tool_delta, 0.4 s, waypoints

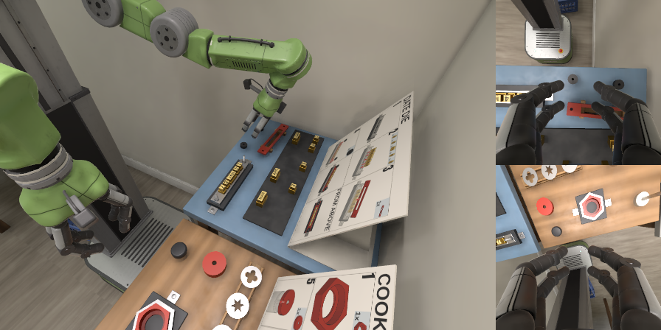R -237 374 199, 5 100 1, -64 4 -77, 30, tips 18 -23 147, 18 22 146, -18 22 146, -18 -23 147. L 32 470 625, -32 93 17, 45 -1 89, 44, tips 18 30 147, 18 -30 147, -18 -30 147, -18 30 147. Base. Camera 566, 1 72 69, 100 -2 0

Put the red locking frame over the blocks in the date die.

R500500500500500500501i500501500m500501500r500500499 L477533493520484436499t500500500i500500500m500500500r500500500 B500500500
